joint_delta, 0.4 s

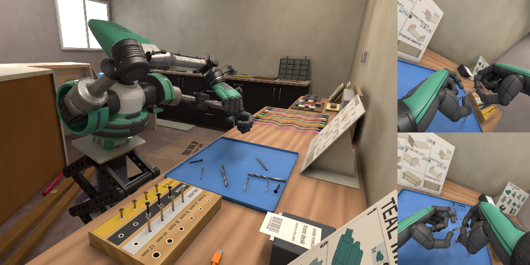R joints 143 0 -103 84 87 -87 106, 544 110 189, 12 7 -99, 91 -40 8, 0, tips 18 36 106, 19 53 108, 7 44 67, -10 41 60, -21 40 55. L joints 62 70 -47 109 149 -31 14, 547 121 163, -17 -98 -10, -99 17 0, 11, tips 18 -28 106, 18 -65 107, 6 -43 74, -10 -40 66, -22 -39 58. Torso joints 135. Base. Camera 862 -737 426, -46 83 -32, 87 49 4

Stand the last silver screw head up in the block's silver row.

R517565501557504496487500t500504498i500497498m500500500r500500500l500500500 L462491558465490436489501t500500500i500500500m500500500r500500500l500500501 B500500500
